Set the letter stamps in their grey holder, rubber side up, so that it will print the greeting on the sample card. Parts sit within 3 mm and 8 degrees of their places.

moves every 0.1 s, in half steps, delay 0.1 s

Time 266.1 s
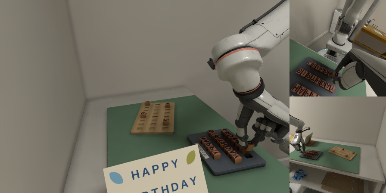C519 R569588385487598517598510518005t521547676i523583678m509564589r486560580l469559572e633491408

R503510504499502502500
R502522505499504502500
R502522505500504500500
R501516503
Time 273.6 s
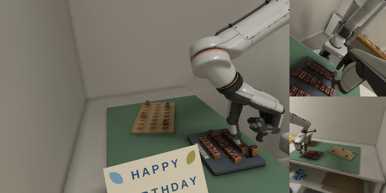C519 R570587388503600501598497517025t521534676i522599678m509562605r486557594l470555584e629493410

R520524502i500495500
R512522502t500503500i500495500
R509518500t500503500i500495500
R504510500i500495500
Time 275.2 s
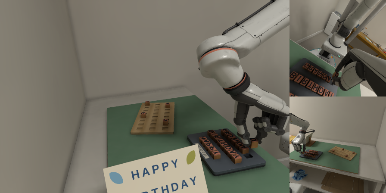C519 R573587387500600503599499515006t521544676i523582678m509561601r486557590l470556580e632491411

R487498486519496520500t501510498i501492498r500500496l500501497
R491508488516496516500m500500496r499501496l500501497
R495512493509498509500i501491497m500500496r499501496l500501497
R497508498503500504500t502509498m500500496r500501496l500501497
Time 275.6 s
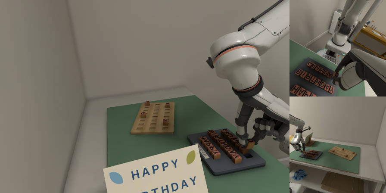C519 R570587385488598517598509518006t520544677i522582679m509562596r486557585l470558576e634491408

Rt502511497i502490496m500500496r500501496l500501497
R501500503499500502500t501509498i501492498m500501496
Rt501509498r499502498
Ri501492498m500502498
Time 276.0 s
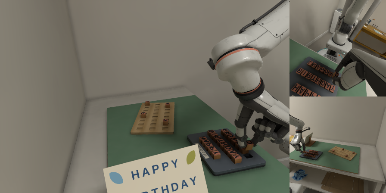C519 R569588385487598517598510518006t521545677i523582678m509563591r486558581l469559573e633491408

Rr499502499
R502498501
hold
hold
R503512504500502500500
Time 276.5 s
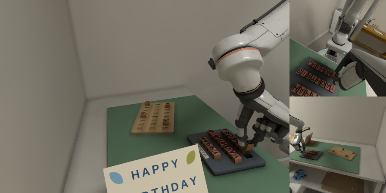C519 R569588385486598517598510518007t520544677i522582679m510564589r485560580l469559573e634491408

R504524505500504500500
R504524505
R503516502t502511497i502490496r500501499
R502512501t502509498i502492497
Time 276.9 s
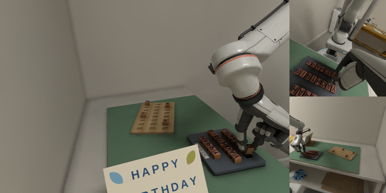C519 R570591385487598518598510516007t520544677i522582679m510564589r485560580l469559573e633492408

R502508501i501492497
R507504499
R510502499498500499500
R503500502489500491500
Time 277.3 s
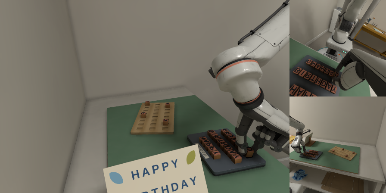C519 R570594385487598517598510516007t521545677i523582678m510564589r486561579l469559572e633492407

R495502509477500480500
R490504515471500475500t501511497i502490497
R491504516471500477500t501513496i502489496
R494502510484500487500t501515496i502487496
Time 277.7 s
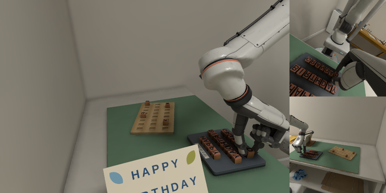C519 R570594385498600503599501515007t521544677i523582678m510564589r486561579l469559572e628493409

R497500505497500496500t502517495i502485495
Rt502510497i501490497m500500499
Rt502508498i501492498
hold
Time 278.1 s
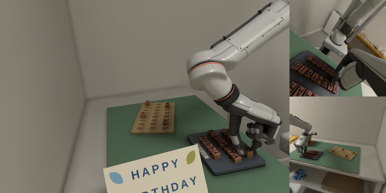C519 R569595386504600496599496515006t520545676i522582678m510564589r486561579l469559572e625495410

hold
R502498501t501504499i501496499
R502500501t499500500i500500499
R502500501t500499500i500501500
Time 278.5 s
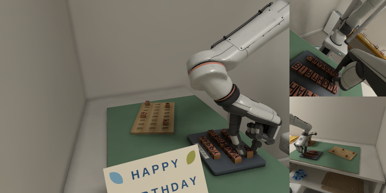C519 R569595386504600497599496516007t520545676i522582678m510564588r486561579l469559572e626495410

R502498501t500498500i500502500
R502496501t500498500
R503492502t500497500i499502500
R506482501t501492500i499511500m500498506r500500504l501498503
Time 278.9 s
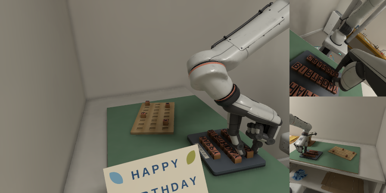C519 R570595386504600497599496515010t520542676i523584678m510564588r486561579l469559572e626494410

R508474502t501490500i499514500m500499506r500498505l501496505
R512474500502500501500t501493500m499498511r500497510l501498507
R516478495t501498500m499499506l500499504
R529468489503500504500m500500504r500500505l500500502
